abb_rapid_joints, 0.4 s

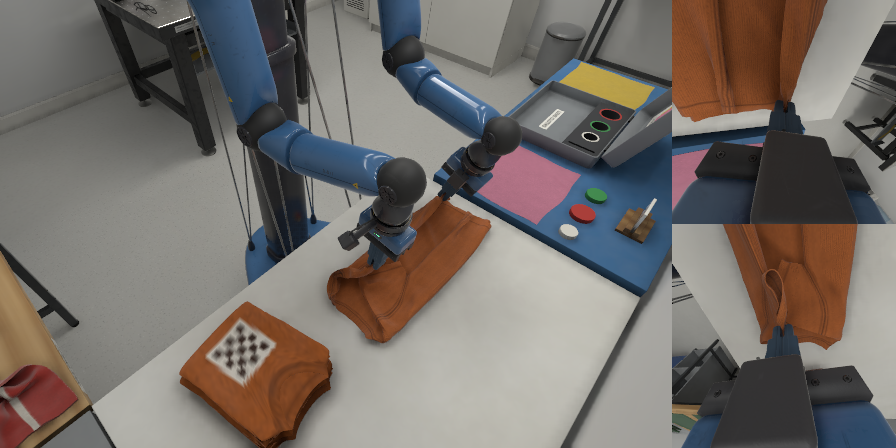R joints -4 6 98 0 -111 -85, 444 -187 102, -12 0 -99, 99 -1 -12, 4. L joints -14 11 81 5 -112 -75, 412 112 54, -36 1 -93, -93 0 36, 4. Torso joints 776. Base. Camera 720 -577 738, -47 47 -75, 71 70 0
T_ROB_R: MoveAbsJ [-4.2,6.1,97.8,0.5,-111.0,-85.4], vmax, fine, tool0;
T_ROB_R: g_MoveTo 3.6;
T_ROB_L: MoveAbsJ [-14.3,11.0,80.6,5.1,-111.9,-74.7], vmax, fine, tool0;
T_ROB_L: g_MoveTo 3.8;
Set_torso [775.9];
Set_base [0.0,0.0,0.0];

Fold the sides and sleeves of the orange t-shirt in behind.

T_ROB_R: MoveAbsJ [-3.4,15.8,79.1,1.1,-110.0,-86.1], vmax, fine, tool0;
T_ROB_R: g_MoveTo 0.0;
T_ROB_L: MoveAbsJ [-13.4,16.6,69.6,6.0,-111.8,-75.5], vmax, fine, tool0;
T_ROB_L: g_MoveTo 0.0;
Set_base [0.0,-0.1,0.0];
